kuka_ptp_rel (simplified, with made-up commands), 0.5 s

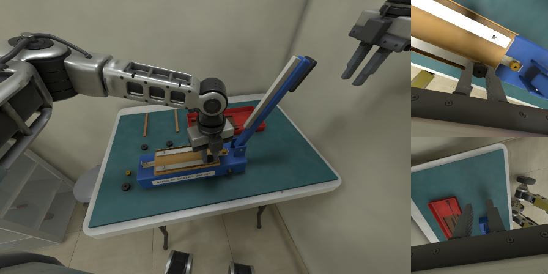R joints 120 38 -112 67 -68 96 -84, 532 -284 324, 0 0 -100, -94 -34 0, 24. L joints 92 22 -104 104 89 -77 112, 395 44 111, 0 0 -100, 51 -86 0, 23. Torso joints 363. Base. Head 9 47. Camera 119 13 496, 67 11 -73, 16 -99 0

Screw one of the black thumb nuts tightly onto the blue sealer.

R: PTP_REL {A1 -0.04, A2 0.01, A3 -0.01, A4 0.06, A5 -0.02, A6 -0.06, A7 0.04}
L: PTP_REL {A1 -0.28, A2 0.17, A3 0.20, A4 0.22, A5 -0.44, A6 -0.01, A7 -53.16}
L: GRIP(0.0)
